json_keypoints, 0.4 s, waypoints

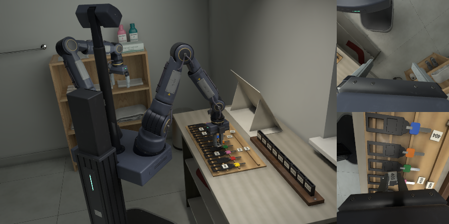R 296 -410 60, 0 -1 -100, 83 -56 0, 23. L 357 266 272, 0 0 -100, 0 100 0, 110. Base. Camera -1050 -1055 955, 74 52 -43, 54 -84 -8
{"right": {"points": [296.0, -409.2, 180.2, 278.5, -397.9, 60.1, 313.8, -421.8, 60.2]}, "left": {"points": [357.5, 266.3, 391.6, 357.2, 331.3, 271.6, 357.2, 201.3, 271.5]}, "base": [0.0, 0.0, 0.000]}

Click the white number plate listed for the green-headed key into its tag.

{"right": {"points": [297.7, -386.8, 164.9, 289.9, -379.3, 44.9, 304.0, -393.5, 44.8]}, "left": {"points": [357.3, 266.3, 391.6, 357.2, 331.2, 271.5, 357.2, 201.2, 271.6]}, "base": [-0.1, -0.1, 0.000]}
